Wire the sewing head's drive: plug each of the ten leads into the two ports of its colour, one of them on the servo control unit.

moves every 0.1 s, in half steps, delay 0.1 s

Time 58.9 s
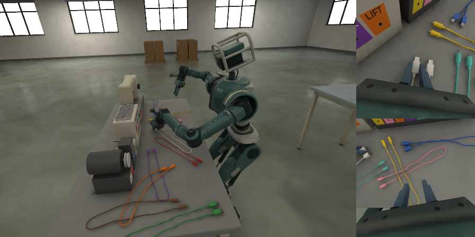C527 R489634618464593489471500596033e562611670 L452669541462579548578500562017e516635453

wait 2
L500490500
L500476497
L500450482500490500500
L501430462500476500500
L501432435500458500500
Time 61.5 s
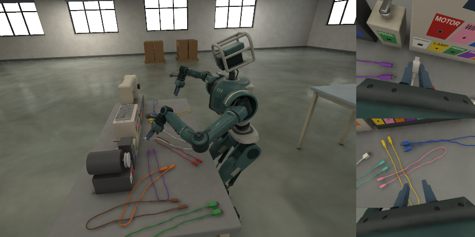C527 R489634618464593489471500596033e562611670 L447659493439579493489500599017e523631437

L494498500
L485496498500498500500
L469494498
L460494497
L469496498
L482498497
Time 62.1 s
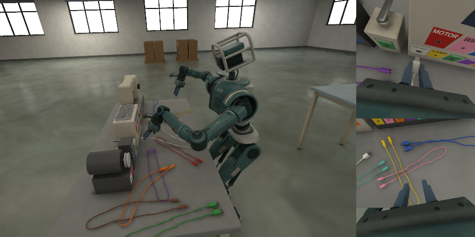C527 R489634618464593489471500596033e562611670 L440658492440579492488500599017e520630440

L487498498
L487500498
L487500498
R498500501 L485502498500498500500
L482502497
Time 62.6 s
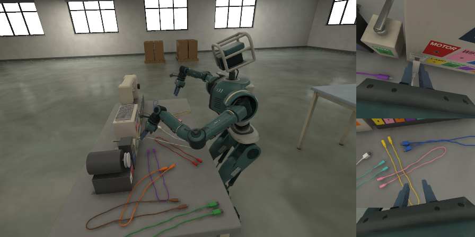C527 R489634618464593489471500596033e562611670 L437657492440579493488500599017e519629442

L480502496
L478502496
L476502494
L480502496
R497502500500500500500 L482502495
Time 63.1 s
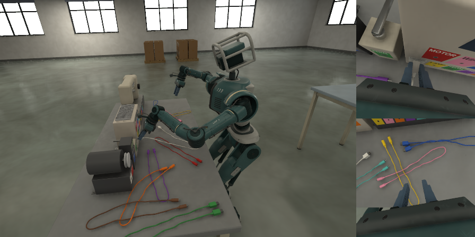C527 R490634618464593489471500596033e562611670 L435657492441580492487500599017e518629443

L492502497
L503502497
L504502499
L504502499
L504502499500500500500
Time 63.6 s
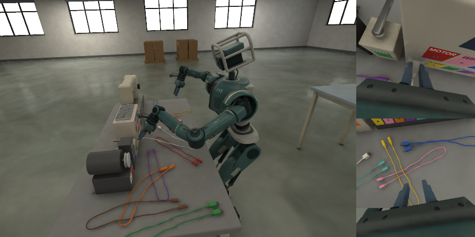C527 R489634619464593489471500596033e562611670 L435657492439579492487500599017e519629442

hold
L504502499499500498516
hold
hold
hold
hold
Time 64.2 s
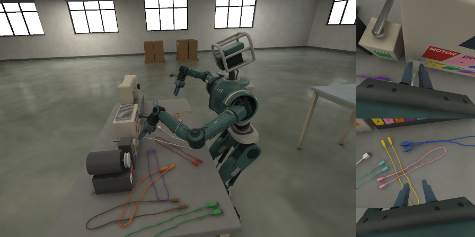C527 R489634618464593489471500596033e562611670 L435657492439579492488500599021e519629442

hold
hold
L504494502
L512484505
L529466517501508502500
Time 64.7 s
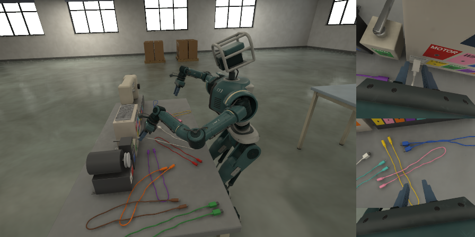C527 R489634618464593489471500596033e562611670 L436657492439579492487500599033e519629442

L546456534501518502500
L553466557500532500500
L550482575499546498500
L547494581502554499500
L546498582502558499500e502498496
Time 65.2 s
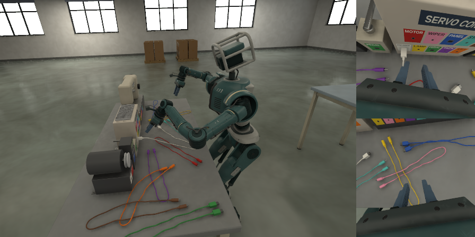C527 R489634618464593489471500596033e562611670 L448649504439579506511501599033e520627439

L546502579500560500500
L546504579501560502500
L547510581503556500500
L545514578502552499500
L541526571500544500500
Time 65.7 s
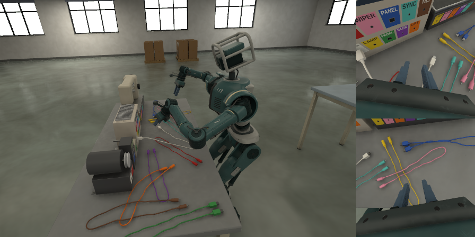C527 R489634618464593489471500596033e562611670 L461650526451579538562500579033e520628440

L530538559500534500500
L517542541500520500500
L504538523500508500500
L499526508
L498512501
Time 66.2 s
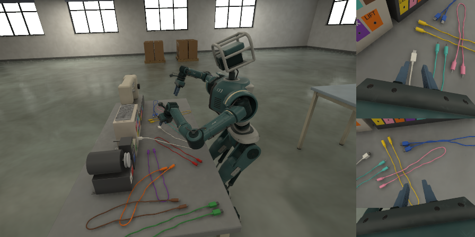C527 R489634618464593489471500596033e562611670 L467660540464579549581500559033e518633446

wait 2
L500500500
hold
L498500501
L492502507
L485506513500498500500
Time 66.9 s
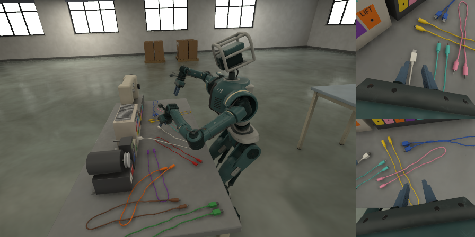C527 R489634618464593489471500596033e562611670 L467661540463579549580500559033e518634447

L475514520500496500500
L470524524500494500500
L477532520500494500500
L486534512
L493524504
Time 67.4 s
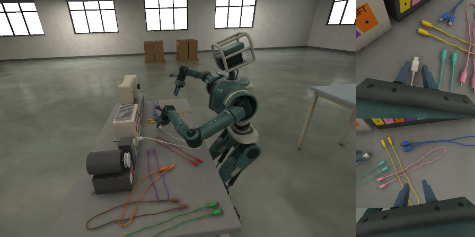C527 R489634618464593489471500596033e562611670 L460668545462579548578500563033e516636454

L498512501501500502467
L500504500
hold
L500500500
hold
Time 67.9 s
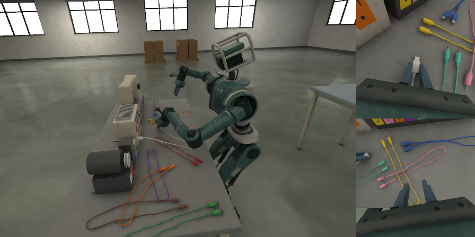C527 R489634618464593489471500596033e562611670 L460669546461579548578500563017e517637454

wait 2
L500492497
L501478492
L499456469500496500500
L498438440500492500500
L500438409499486498500
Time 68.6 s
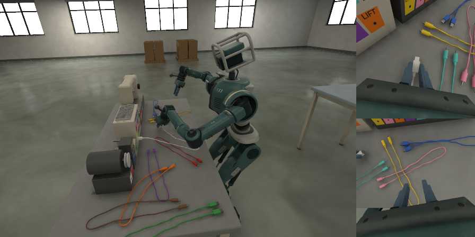C527 R489634619464593489471500596033e562611670 L460662541460578547577500564017e517635451

L499448387499480498500
L498462374500476500500
L500474370500472500500
L500482370500470500500
L500486370499468498500
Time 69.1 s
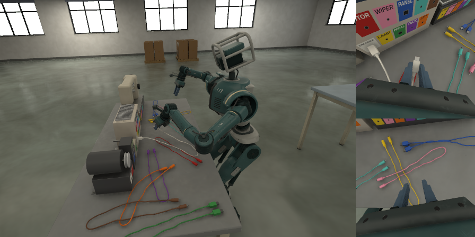C527 R489634618464593489471500596033e562611670 L460650505450578536558500581017e531628426

L500490370499466498500
L500494370500466500500e566478442
L501498371500466500500e567478449
L501500371500464500500e562478459
L500504370500464500500
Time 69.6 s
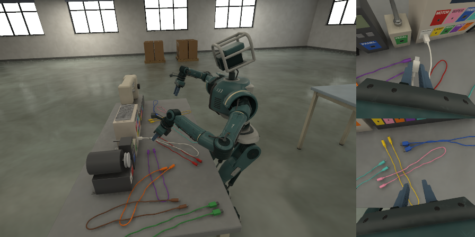C527 R489634618464593489471500596033e562611670 L460649473442579520532500595017e545624414

L501508368499466498500
L501510368497468500500
L500512367498470501500
L500518367500474500500
L498524374499476498500
